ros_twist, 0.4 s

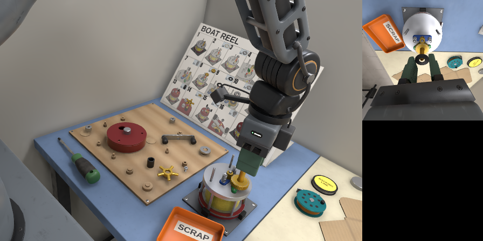R 486 -148 135, 0 0 -100, 99 16 0, 28. Base. Camera 58 -277 455, 70 49 -52, 64 -75 15

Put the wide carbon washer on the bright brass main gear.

twist: {linear: {x: -0.001, y: 0.000, z: -0.023}, angular: {x: 0.00, y: 0.00, z: 0.00}}
gripper: {position: 0.025}
cmd_vel: {linear: {x: 0.000, y: 0.000}, angular: {z: 0.000}}
